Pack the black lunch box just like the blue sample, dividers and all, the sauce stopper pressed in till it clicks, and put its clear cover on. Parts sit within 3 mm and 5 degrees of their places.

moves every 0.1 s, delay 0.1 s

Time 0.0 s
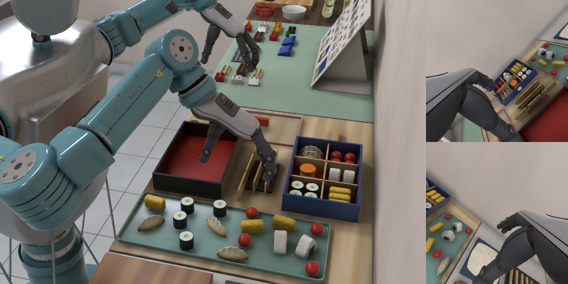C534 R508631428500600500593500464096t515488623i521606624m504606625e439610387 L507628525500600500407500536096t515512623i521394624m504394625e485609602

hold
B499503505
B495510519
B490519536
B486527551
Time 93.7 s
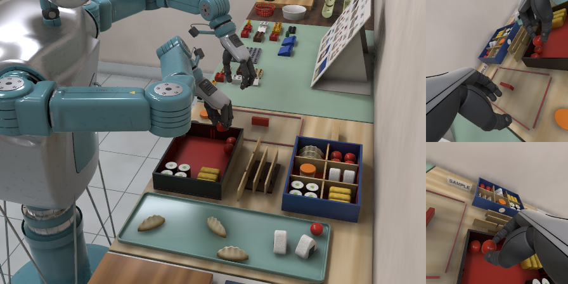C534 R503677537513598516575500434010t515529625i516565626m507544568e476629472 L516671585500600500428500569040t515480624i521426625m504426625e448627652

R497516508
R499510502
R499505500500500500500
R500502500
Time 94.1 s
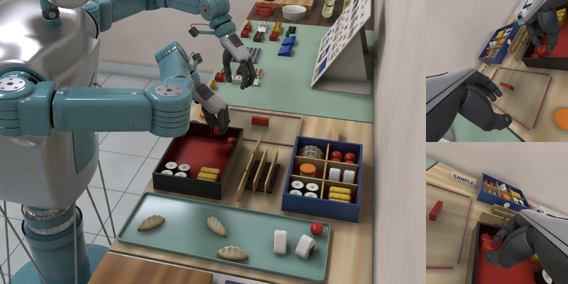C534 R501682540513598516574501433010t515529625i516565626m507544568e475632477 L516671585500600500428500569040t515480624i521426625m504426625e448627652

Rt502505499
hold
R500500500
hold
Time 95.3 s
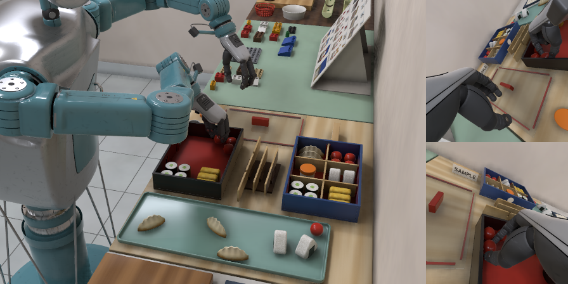C534 R502690540514598516574501433010t516529625i516564626m507544568e475636477 L516671585500600500428500569040t515480624i521426625m504426625e448627652

Rt501499500i500501500
Ri500501500
Rt500498500i500502500
Rt500497500i500502500
Rt500497500i500503500
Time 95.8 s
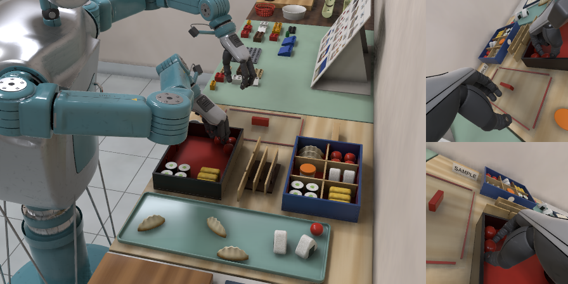C534 R502691540514598516574501433014t516527625i515567626m507544568e475637477 L516671585500600500428500569040t515480624i521426625m504426625e448627652

Rm500500502
Rt499500500i500501500m500499503
Ri500500499m500499504
Ri500499499
R500497499m500500502
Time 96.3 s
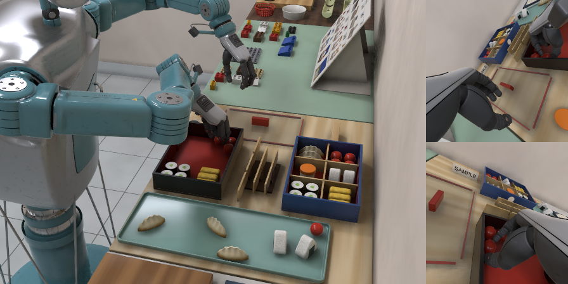C534 R502691540514598516574501433016t516525625i516569626m507543571e475637477 L516671585500600500428500569040t515480624i521426625m504426625e448627652

R500492500m500501502
R500488500
R500487500
R500489500e501491500
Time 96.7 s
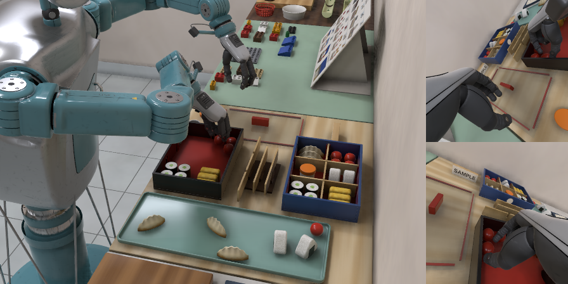C534 R502688540514598516574501433016t515525625i516568625m507544574e475636477 L516671585500600500428500569040t515480624i521426625m504426625e448627652

R500492500
hold
R500499500
hold
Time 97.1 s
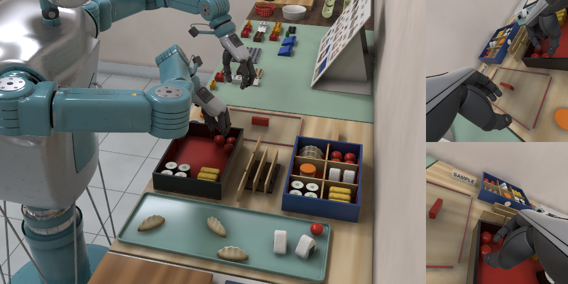C534 R502684540514598516574501433016t515525625i516568625m507544574e475633477 L516671585500600500428500569040t515480624i521426625m504426625e448627652

hold
R500493500
R501487498t500498499i500503500
R506486490500497500500t500497499
R513489480500493500500e503482474
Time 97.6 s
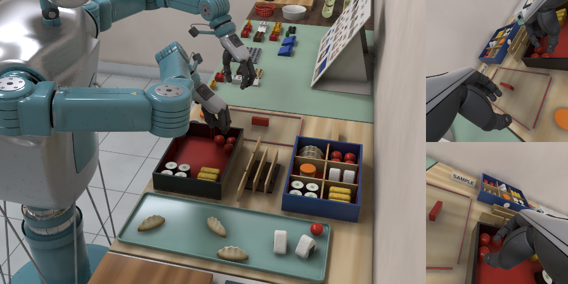C534 R502681540514598516574501433016t515525625i516569625m507544574e475632477 L516671585500600500428500569040t515480624i521426625m504426625e448627652

R521494466500489500500t500498500e502478457
R527498456500485500500e499484445
R531501450500483500500e493496436
R532501448500482500500e486502435
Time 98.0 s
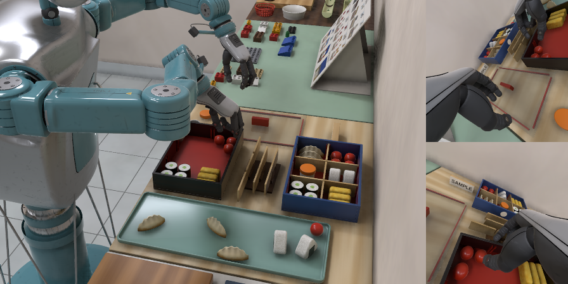C534 R510678527511598518584500445021t515522624i516571625m507544574e476625460 L516671585500600500428500569040t515480624i521426625m504426625e448627652

R532500447500482500500e481502440
R532501447500482500500e479500448
R533502447500482500500e477500453
R533501447500482500500e478500462
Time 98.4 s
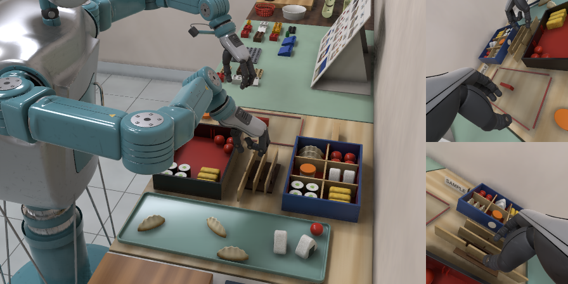C534 R523679504506598520595501469021t515522624i516571625m507544574e468625434 L516671585500600500428500569040t515480624i521426625m504426625e448627652

R532500448500482499500e480500470
R532500448500481499500
R532502448500481500500
R533501449500482500500
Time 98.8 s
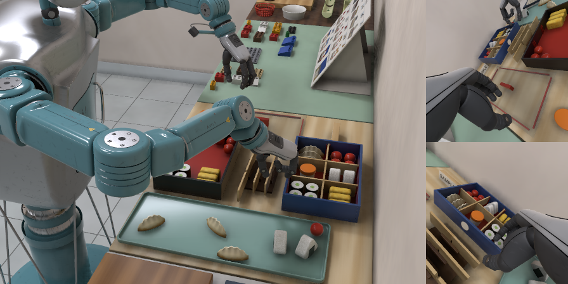C534 R537679481500598521600501496021t515522624i516571625m507544574e460625421 L516671585500600500428500569040t515480624i521426625m504426625e448627652

R530500453500484499500
R526501459500485499500
R521501466499488499500
R516501474499491499500
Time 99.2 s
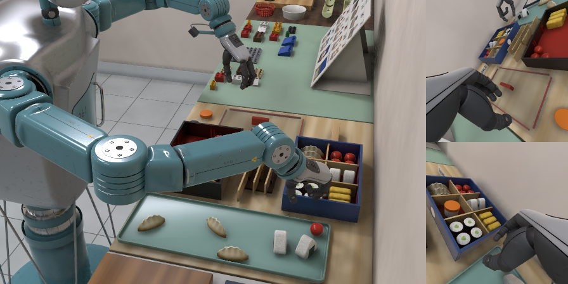C534 R549679461495598521598500520021t515522624i516571625m507544574e460629421 L516671585500600500428500569040t515480624i521426625m504426625e448627652

R510500483499494499500
R506500490499496500500
R503500495
R501501498500499500500
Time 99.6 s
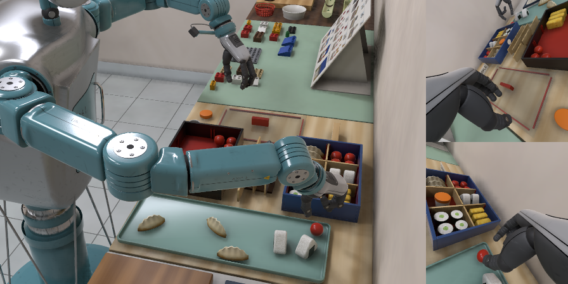C534 R554680453494598520596500530021t515522624i516571625m507544574e464631427 L516671585500600500428500569040t515480624i521426625m504426625e448627652

hold
hold
hold
R500506503
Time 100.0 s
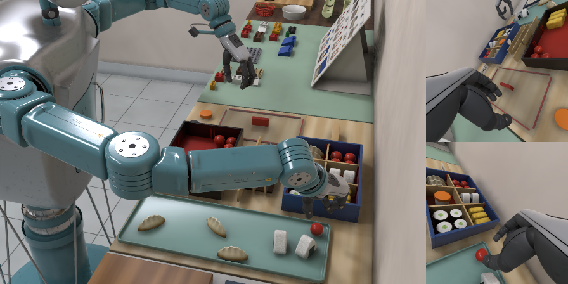C534 R555680452494598520595500531021t515522624i516571625m507544574e464631427 L516671585500600500428500569040t515480624i521426625m504426625e448627652

R500514506
R499522507499500500500
R499525505
R499521503
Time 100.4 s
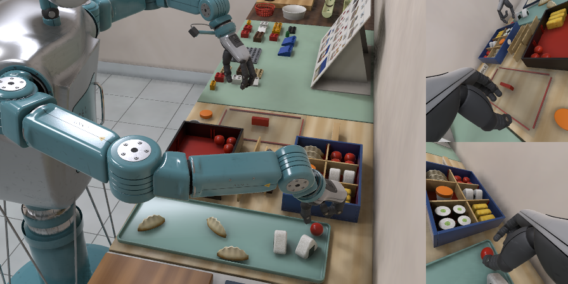C534 R554687454494598519595500530021t515522624i516571625m507544574e464633428 L516671585500600500428500569040t515480624i521426625m504426625e448627652

R500514501
R500507500
hold
hold
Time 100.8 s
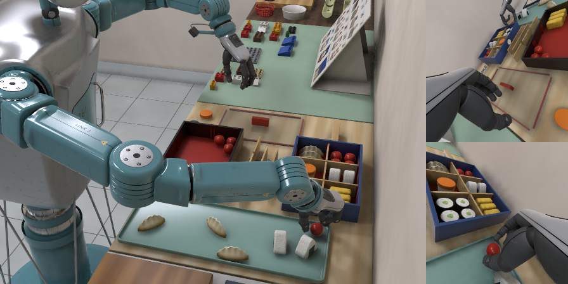C534 R554692455494598519595500530021t515522624i516571625m507544574e464637429 L516671585500600500428500569040t515480624i521426625m504426625e448627652

Rt500503500i500498500
Rt500505500i500496500
Rt500505500
Rt500504500i500496500
Rt500504500i500496500
Rt500504500
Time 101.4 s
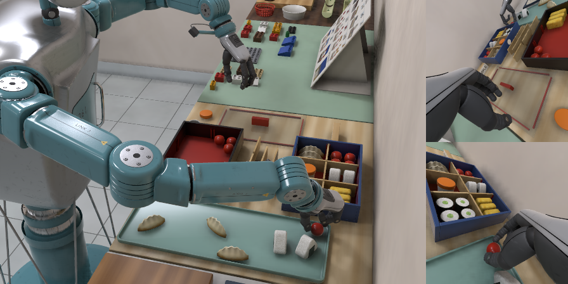C534 R554692455494598519595500530013t515527624i516567625m507544574e464637429 L516671585500600500428500569040t515480624i521426625m504426625e448627652

Rt500501500
Rt500503499i500497499m500500499
Rm500500497
Rt500504499i500496499
Rm500500497
